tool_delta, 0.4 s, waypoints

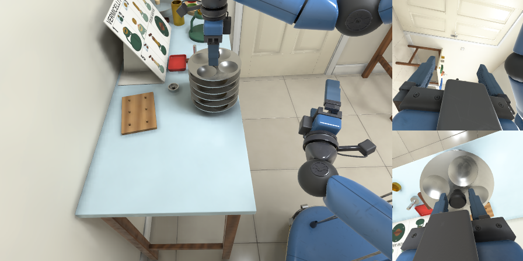R 27 429 619, 0 100 0, -10 0 -99, 46. L 295 442 426, 34 -4 94, 1 -100 -4, 94. Base. Camera 1442, -5 79 61, 100 6 0

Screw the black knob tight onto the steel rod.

R500501500500500400500 L500500500 B500500500
